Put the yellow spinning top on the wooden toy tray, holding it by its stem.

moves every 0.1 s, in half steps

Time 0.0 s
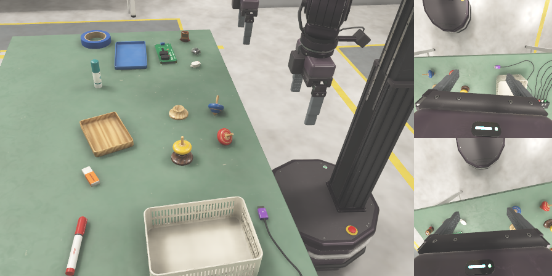C541 R536636534500600500505500400110e610606582 L556620418500600500505500400110e620514408

R503498502 L503498502500500500460
L515500502499500502460
R501496503499500502500 L531502502500500504460e539524489
R501492503500500504500 L544508505500500507500e549514492
R502490501500500504500 L550520507499500509460e538484502
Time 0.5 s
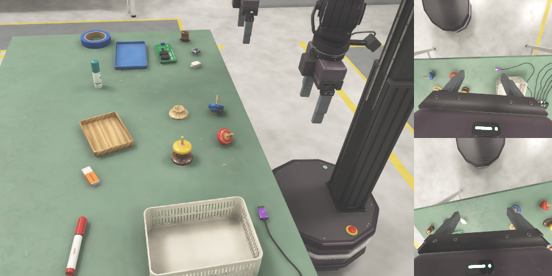C541 R536635534498600500505500400110e610606582 L562622419496600500505501400077e628517406

R501488503499500506500 L551528508498500511460
R498482503499500509500 L531536514498500511470
R495480504501500510500 L498546522499500509500e503546488
R493478500500500512500 L464538525500500507500e498592480
R494476499497500512500 L438514521499500506500
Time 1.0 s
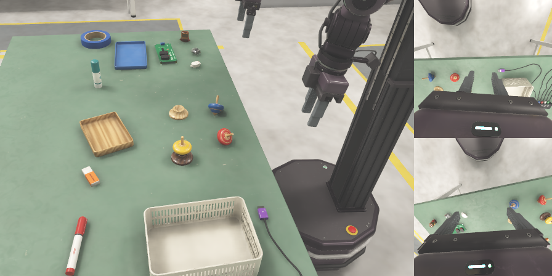C541 R535630534489599500505500400110e610606585 L561632423487599500505500400040e631522405

R496476502497500512500 L429498521500500504500e497666498
R498474503499500513500 L427486521e474672517
R499472502499500513500 L423478526e440634529
R498474503500500512500 L430476528e427564524
R496478502500500512500 L437476523e426508514
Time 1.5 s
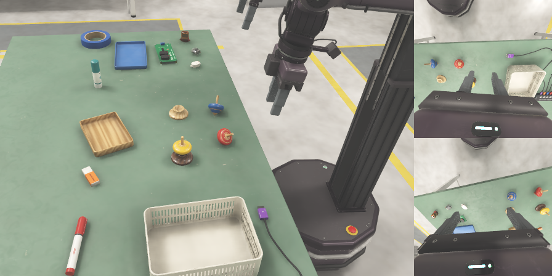C541 R534623534477597499505500400110e608606590 L541628429486599500505501400040e622556409

R496478502498500511500 L440474518e432482508
R499476502498500511500 L439472517e431472510
R499474502500500512500 L436468517e428470515
R496474502499500513500 L430464519e424470522
R496474502499500513500 L421458523e417464529
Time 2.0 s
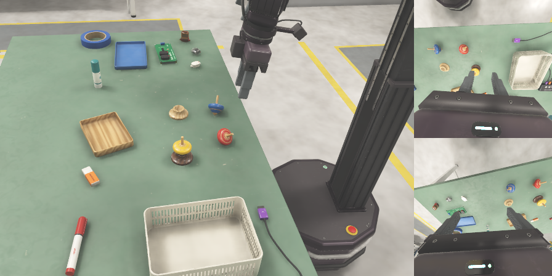C541 R532616534466594498505500400110e606606594 L522620434486599500505500400040e603549412

R496472502498500511500 L413452525e412456538
R498474503499500506500 L413448525e411456547
R501476503 L416448524e416456554
R502480501 L424452522e425456560
R502484501 L432458520e432460559
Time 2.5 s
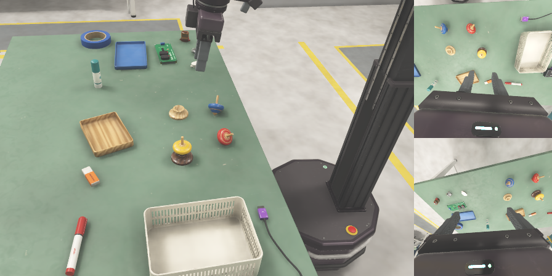C541 R531610534463593498505500400110e604604595 L498607440487599500505500400040e581536425

R502488504 L449466516
R503490502 L468474511
R502494501 L487486506
hold
L503498502
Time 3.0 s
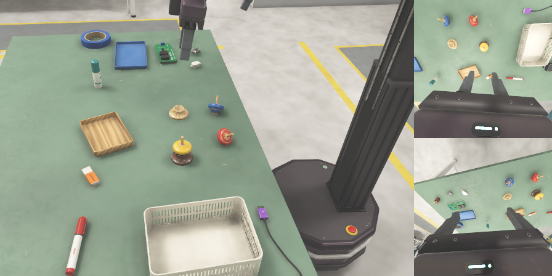C541 R531609534463593498505500400110e603605594 L491603441486599500505500400040e574532433

hold
hold
hold
L506498506
R504498505 L508498507
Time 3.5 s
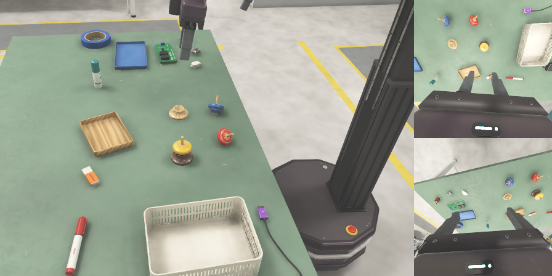C541 R531609534463593498505500400110e603605594 L492603442486599500505500400040e574532433

hold
L504496505
hold
L502498504
R502500504
R502506504e498506496 L503506502e493502508
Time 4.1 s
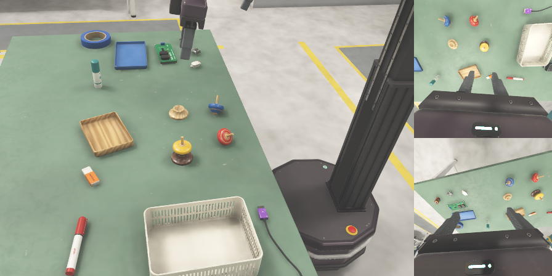C541 R531609535463593498505500400110e603605595 L492603442486599500505500400040e574532432

R503516502e498516496 L505516503e493512508
R503526502e498528496 L505524503e493528508
R502536501e498536496 L503534502e493538508
R501544503e499540497 L503544502e493544508
R501552503e502542501 L502550504e493546508
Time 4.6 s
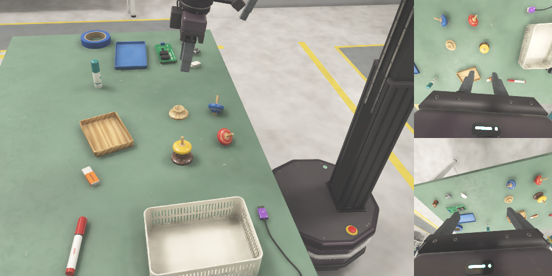C541 R531616534463593498505500400110e603613595 L492611442486599500505500400040e574540432

R503546502e501542498 L502544504e493544508
R503538502e498540496 L505538503e493542508
R503536502e498538496 L505536503e493540508
R502536504e498538496 L503536502e493540508
R502538504e498540496 L503536502e492540509
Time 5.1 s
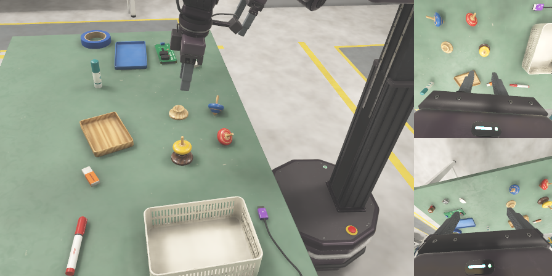C541 R531630535463593498505500400110e604624595 L492624442486599500505500400040e574552432

R502540504e498542496 L503538502e493542508
R502542501e499542495 L502540504e493542508
R502542501e499540495 L502540504e493542508
R503538502e498540496 L503536502e493542508
R503538502e498540496 L503536502e493542508
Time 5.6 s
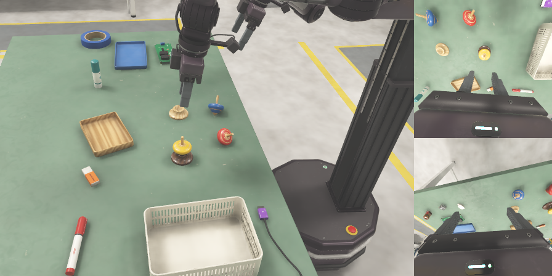C541 R531641535463593498505500400110e604636595 L492636442486599500505500400040e574563433

R503538502e498540496 L505538503e493540508
R501540503e498540496 L505540503e493542508
R501540503e498540496 L503540502e493542508
R502538501e498540496 L503538502e493542508
R503538502e498540496 L502536504e493540508
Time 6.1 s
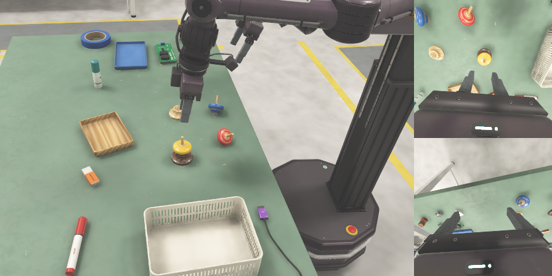C541 R531653535463593498505500400110e603647595 L492647442486599500505500400040e574575433

R503538502e498540496 L503538502e493542508
R502536504e497540493 L503534502e493540508
R501526503e493540491 L503526502e493536508
R502516501e493526491 L503514502e493524508
hold
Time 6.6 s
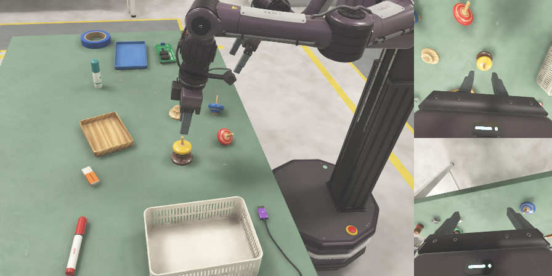C541 R531661535463593498505500400110e603657594 L492656442486599500505500400040e574584433

L502498504
hold
hold
hold
L503520499
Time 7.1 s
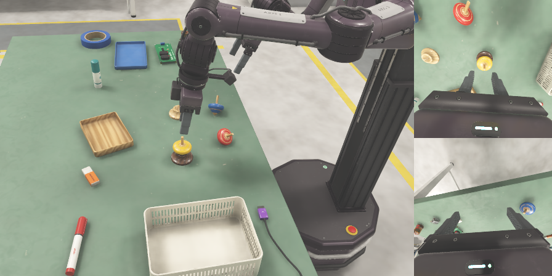C541 R531661535463593498505500400110e603657594 L492656442486599500505500400040e574584433

Re498500496 L502538497e492506509
L500546496e494502510
L498544499e488504512
Re498500496 L499534502e489506514
L502522501e489504510
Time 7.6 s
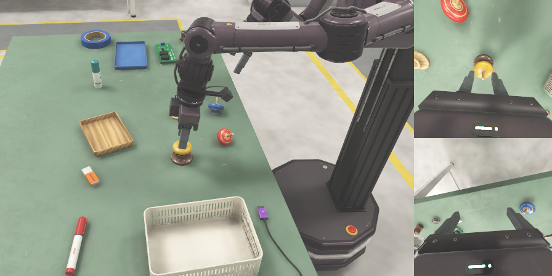C541 R531662535463593498505500400110e603656595 L491668441486599500505500400040e573585434

Re497504493
Le492500505
Re495508492 L503500502498500499500
hold
L505500503
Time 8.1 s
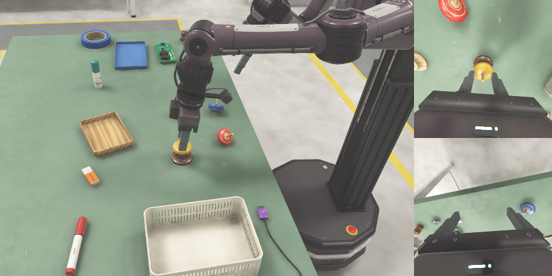C541 R531661535463593498505500400110e603657594 L491669441487599499505500400040e573586434

hold
L503498502500500500460
hold
hold
hold
hold
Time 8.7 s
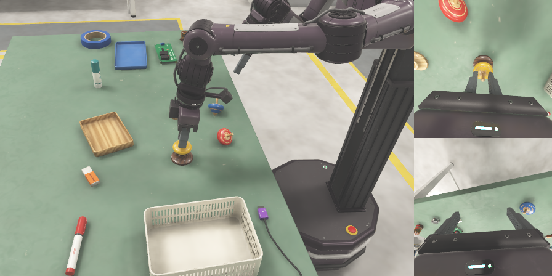C541 R531661535463593498505500400110e603657594 L491668441487599499505500400016e573586434

hold
hold
hold
L503494502
Re498498496 L502474504500500504500e501480498
L497450505499500509500e509468489
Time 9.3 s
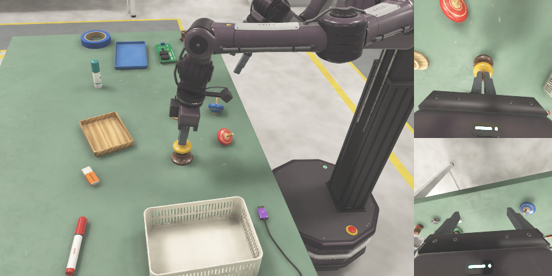C541 R531661535463593498505500400110e603657594 L491666441485599499505500400005e573584433

Re498498496 L476436513499500518500e511470490
L451438524499500529500
L425454532498500534500
L406470539499500537500
L401488545498500538500
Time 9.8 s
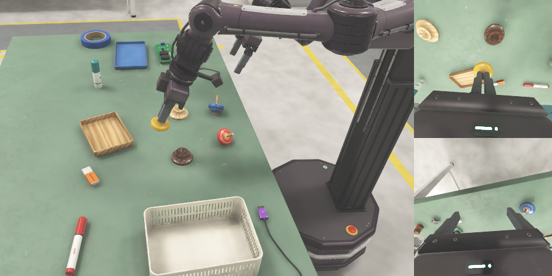C541 R531661535463593498505500400110e603657594 L477654447464593498505500400005e574581433

L402500544497498540500
L403510542497500540500
L405518541497500540500
L412532538498500538500
L425544532497500536500
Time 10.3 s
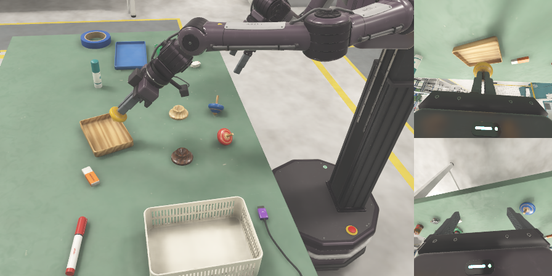C541 R531661535463593498505500400110e603657594 L447657459431572496505500400006e567591443

L453546521499500529500
L481540512499500521500
L497524505
L503508502500500504500
hold
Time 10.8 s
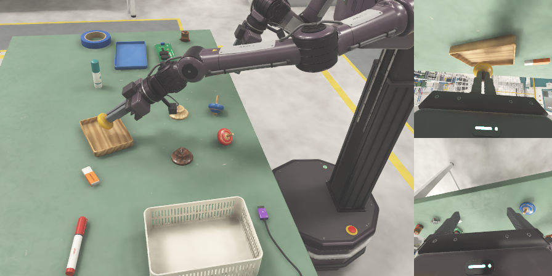C541 R531661534463593498505500400110e603657595 L440666462420560496505500400006e566599447

hold
hold
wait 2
L502496501
hold
hold
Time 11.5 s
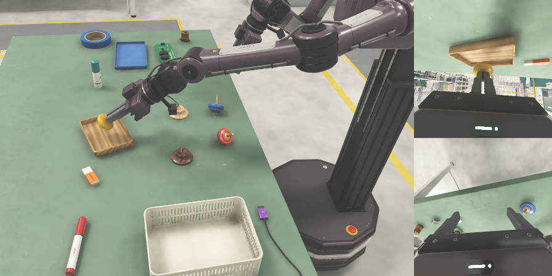C541 R531661535463593498505500400110e603657595 L440666462420560496505500400006e566600447

hold
L504510500
L504524500
L503526502e494514522
L503522502e491510523
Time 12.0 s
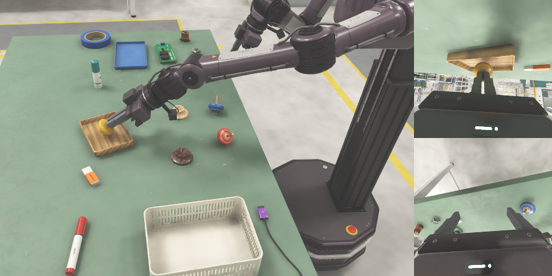C541 R531661535463593498505500400110e603657594 L440671461420560496505500400006e566602449

L503514502
L505510503
hold
hold
L503498502500500500538
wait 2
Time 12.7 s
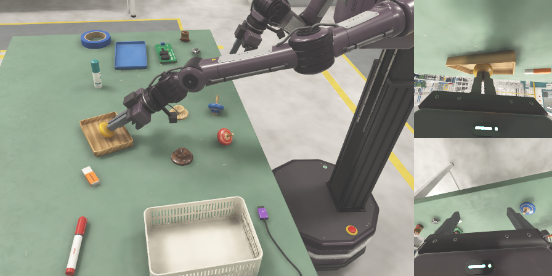C541 R531661535463593498505500400110e603657594 L440673462420560496506500400006e565603450

hold
hold
hold
hold
hold
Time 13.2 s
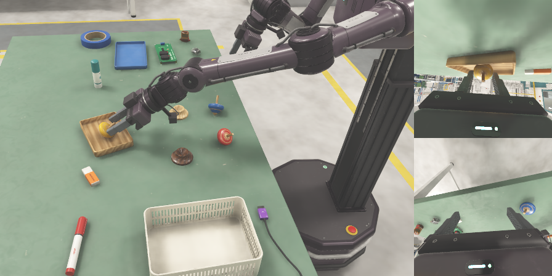C541 R531661535463593498505500400110e603657594 L440673462420560496505500400044e565603450

L506494501
L518478501
L529458501
L531434502
L528418503
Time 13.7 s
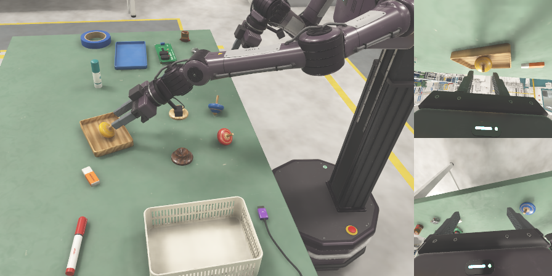C541 R531661534463593498505500400110e603657594 L445665462420560496506500400044e569598441

L519422504
L510440503e503472490
L505468503e497478501
Le497494505
Re498500496 L501498503
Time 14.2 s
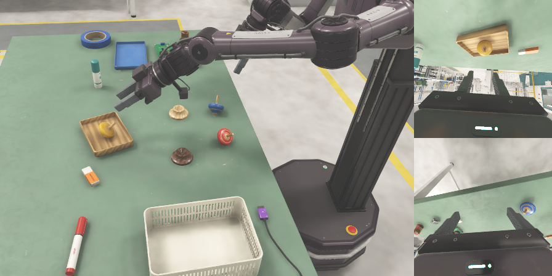C541 R531661535463593498505500400110e603656595 L447653462420560496505500400044e571591436

hold
hold
hold
hold
L503498502
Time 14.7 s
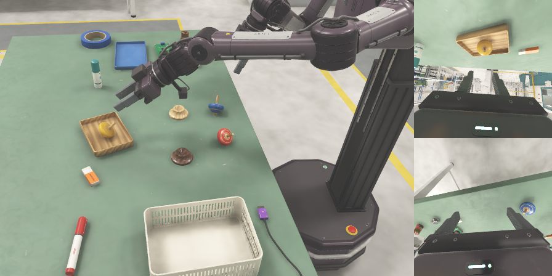C541 R531661535463593498505500400110e603657594 L447652462420560496506500400044e571592436

hold
hold
hold
hold
hold
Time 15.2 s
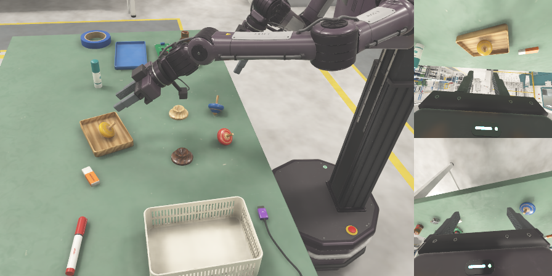C541 R531661535463593498505500400110e603657595 L447653462420560496505500400044e571592436

done
